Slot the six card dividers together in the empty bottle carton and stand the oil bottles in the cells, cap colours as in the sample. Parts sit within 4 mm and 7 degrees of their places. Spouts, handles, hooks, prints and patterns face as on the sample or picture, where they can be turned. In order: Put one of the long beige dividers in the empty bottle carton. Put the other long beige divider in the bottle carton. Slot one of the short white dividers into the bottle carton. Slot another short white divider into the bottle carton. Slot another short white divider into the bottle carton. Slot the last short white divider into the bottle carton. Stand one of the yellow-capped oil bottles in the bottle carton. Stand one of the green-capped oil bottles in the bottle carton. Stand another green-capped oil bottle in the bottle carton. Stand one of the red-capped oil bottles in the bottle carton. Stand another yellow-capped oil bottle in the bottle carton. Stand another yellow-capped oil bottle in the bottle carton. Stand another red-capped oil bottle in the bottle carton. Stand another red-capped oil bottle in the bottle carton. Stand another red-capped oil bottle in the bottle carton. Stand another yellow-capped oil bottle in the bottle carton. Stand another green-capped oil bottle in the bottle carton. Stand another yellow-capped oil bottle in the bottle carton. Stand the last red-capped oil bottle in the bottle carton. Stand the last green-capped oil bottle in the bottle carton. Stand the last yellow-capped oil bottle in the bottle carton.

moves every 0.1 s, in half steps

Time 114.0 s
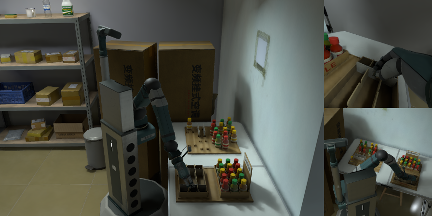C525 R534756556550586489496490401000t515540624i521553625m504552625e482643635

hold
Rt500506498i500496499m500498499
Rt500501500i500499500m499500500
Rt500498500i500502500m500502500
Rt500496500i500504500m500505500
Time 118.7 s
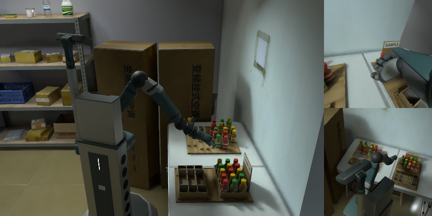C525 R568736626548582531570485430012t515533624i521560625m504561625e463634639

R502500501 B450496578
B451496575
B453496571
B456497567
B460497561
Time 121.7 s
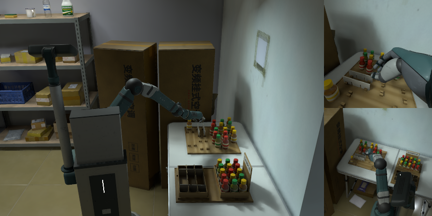C525 R558730698520578559598481491012t515533624i521560625m504561625e457643632

R516510600503488497500
R514516585503490497500
R510522566503492497500
R505528542
R504532520
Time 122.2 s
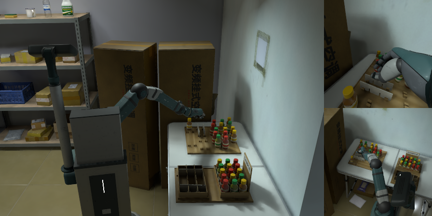C525 R561735719517577562598480499012t515533624i521560625m504561625e463654642

R501528507
R499520502500500500500
R498510499
hold
hold
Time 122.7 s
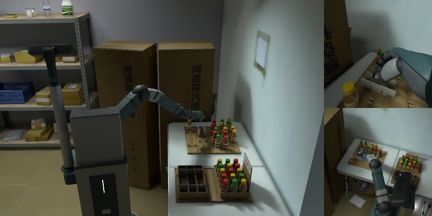C525 R561739719517576562598480499012t515533624i521560625m504561625e464657643

R500500500
R500502500
R501510498498500499500
R501522498
R501538498
R500550500
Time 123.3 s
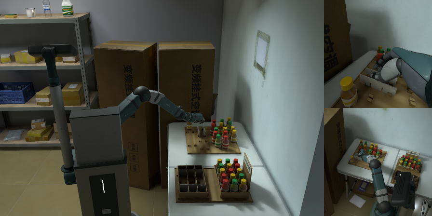C525 R561746719517577562598479499012t515533624i521560625m504561625e466659644

R500548500
R500536500
R500528500
R500526500
R500522500
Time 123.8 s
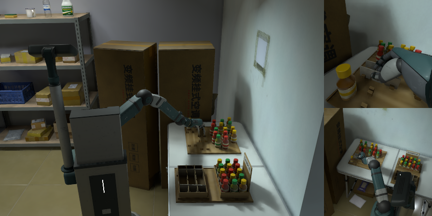C525 R561755719517577562598479499012t515533624i521560625m504561625e469665646

R500514500
R500508500
hold
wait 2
Rt500504500i500497500m500496500
hold
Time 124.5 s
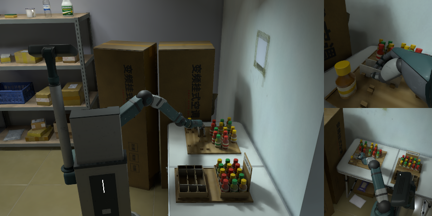C525 R561757719517577562598479499011t515534624i521560625m504560625e470666647

Rt500504500i500497500m500496500
Rt500504500i500496500m500495500
Rt500504500
Rt500504500i500496500m500495500
Ri500501500m500496500
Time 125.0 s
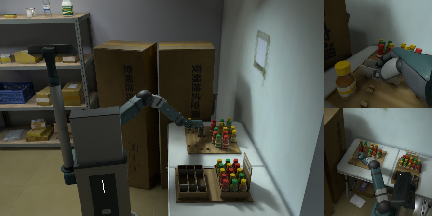C525 R561757719517577562598479499000t515539625i521555626m504554626e470666647

Rt500504498i500497499m501499499
Rt501510496i499494497m501498498
Rt501514494i499490496m501496497
Ri499491497
Rt501512496
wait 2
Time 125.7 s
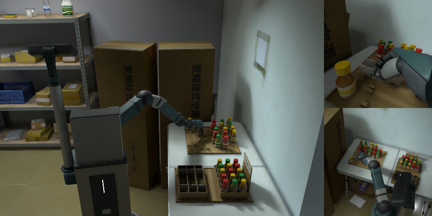C525 R561757719517577562598479499000t516541624i521554625m504553625e470666647

hold
R500488500
R498472499
R499448497
R499426493
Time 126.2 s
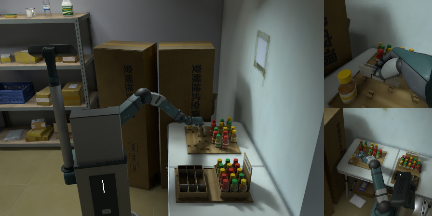C525 R561748719517577562598479499000t516541624i521554625m504553625e468662645

R495414482499502502500
R492408470498504504500
R489414451498506504500
R484428433498508504500
R482446419498510504500
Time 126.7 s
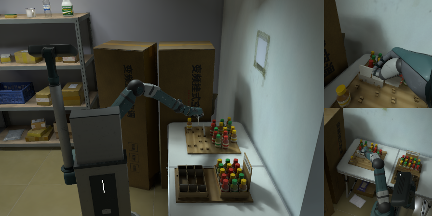C525 R558726706518578560598482494000t516541624i521554625m504553625e458646636

R480460409500512504500
R478476404501514503500
R478488400498514504500
R478496398498514504500
R478500398498516504500
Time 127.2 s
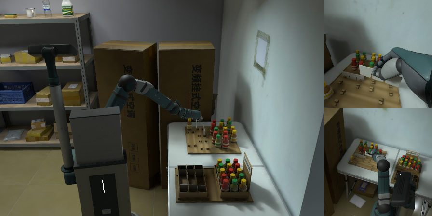C525 R552721679524578558597484481000t516541624i521554625m504553625e448634624

R477500397500516504500
R477500397500518504500
R478502398500518504500
R479504396498518504500
R477506395498518504500
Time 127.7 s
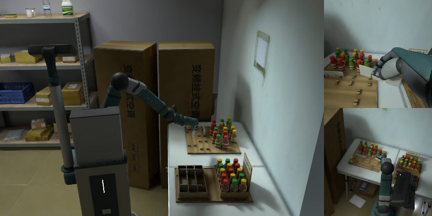C525 R546722651530579553593488465000t516541624i521554625m504553625e439628614

R478506398500520504500
R480510403501520503500
R482516408499518502500
R484522425499514502500
R488524444499510502500
